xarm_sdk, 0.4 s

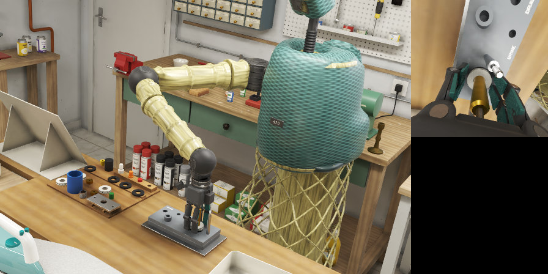R 698 61 66, 0 0 -100, -99 -14 0, 55. Camera 1878 1053 1042, -70 -59 -39, -67 74 9
arm.set_servo_cartesian([698.1, 60.7, 65.6, 179.9, 0.0, -82.1])
arm.set_gripper_position(421)

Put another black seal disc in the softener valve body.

arm.set_servo_cartesian([698.6, 60.4, 121.4, 179.9, -0.1, -82.0])
